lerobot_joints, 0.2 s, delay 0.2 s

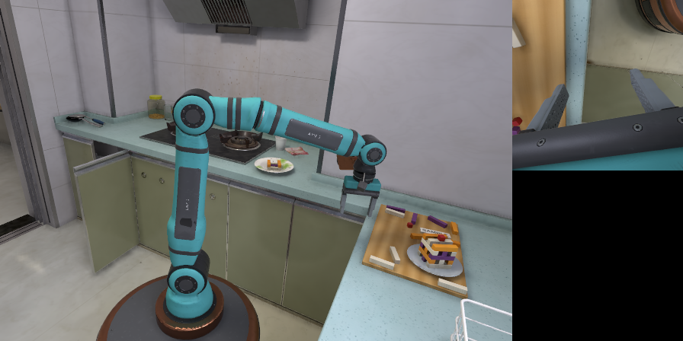R joints 64 -1 106 0 76 -81, 315 -515 495, 0 1 -100, -30 96 1, 83. Base. Camera -697 -561 1030, 85 36 -39, 41 -91 6
{"j1.pos": 63.9, "j2.pos": -1.3, "j3.pos": 106.0, "j4.pos": 0.5, "j5.pos": 75.5, "j6.pos": -81.2, "grip.pos": 75, "forward.pos": 0.0, "left.pos": 0.0, "turn_left.pos": 0.0}

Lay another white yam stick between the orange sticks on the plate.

{"j1.pos": 75.2, "j2.pos": 4.1, "j3.pos": 102.6, "j4.pos": 0.1, "j5.pos": 73.5, "j6.pos": -73.4, "grip.pos": 75, "forward.pos": -0.1, "left.pos": 0.0, "turn_left.pos": 0.0}
